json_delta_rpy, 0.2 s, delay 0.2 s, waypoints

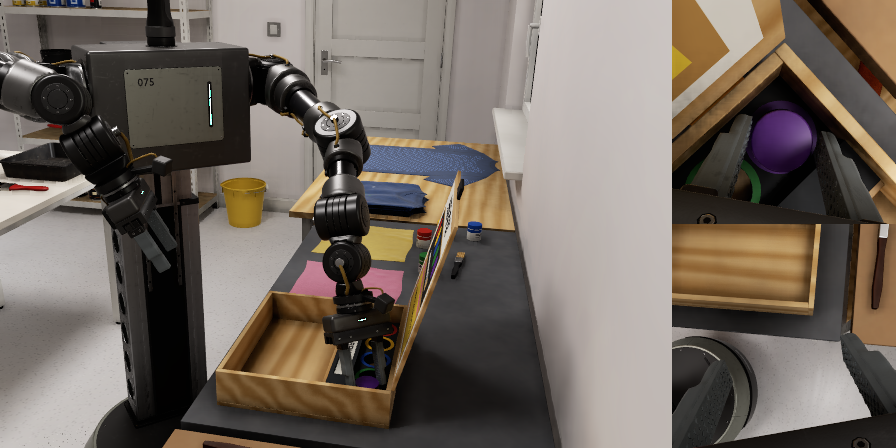R 539 -160 275, 19 44 -88, 91 -42 -1, 80. L 746 113 60, 42 -5 -91, -12 -99 0, 47. Base. Camera 1540 -438 693, -80 49 -34, 51 86 2

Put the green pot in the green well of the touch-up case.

{"right": {"position": {"x": 0.9, "y": 0.9, "z": 0.7}, "rotation": {"roll": -0.1, "pitch": -0.4, "yaw": -0.1}}, "left": {"position": {"x": 0.0, "y": 0.0, "z": 50.0}, "rotation": {"roll": 0.0, "pitch": -0.3, "yaw": 0.5}}}
